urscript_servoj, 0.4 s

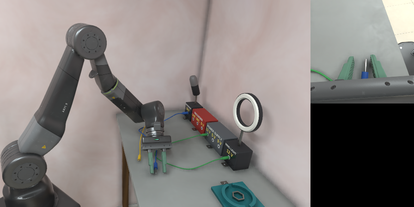R joints 20 38 100 -40 69 139, 375 -308 838, -47 -47 -74, -71 70 0, 36. Torso joints 325. Base. Camera -183 -654 1373, 77 52 -39, 58 -81 6
servoj([0.3405, 0.6614, 1.7373, -0.7040, 1.2063, 2.4218])
rq_move(172)
set_torso([0.325])
set_base([0.000, 0.000, 0.0000])

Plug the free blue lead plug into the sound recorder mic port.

servoj([0.2812, 0.6726, 1.7025, -0.6667, 1.2500, 2.4394])
set_base([0.000, 0.000, -0.0001])
